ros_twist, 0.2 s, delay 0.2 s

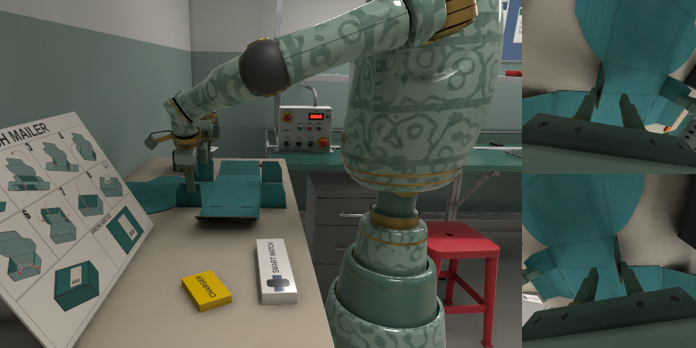R 539 -202 70, 0 36 -93, 3 -93 -36, 40. L 536 17 70, 2 -36 -93, 3 -93 36, 40. Base. Camera 334 938 361, 2 -96 -28, -100 -3 1

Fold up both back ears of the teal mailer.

right_twist: {linear: {x: -0.002, y: 0.098, z: -0.074}, angular: {x: 0.39, y: 0.02, z: 0.00}}
right_gripper: {position: 0.040}
left_twist: {linear: {x: 0.007, y: -0.098, z: -0.072}, angular: {x: -0.39, y: 0.00, z: -0.01}}
left_gripper: {position: 0.040}
cmd_vel: {linear: {x: 0.000, y: 0.000}, angular: {z: 0.00}}
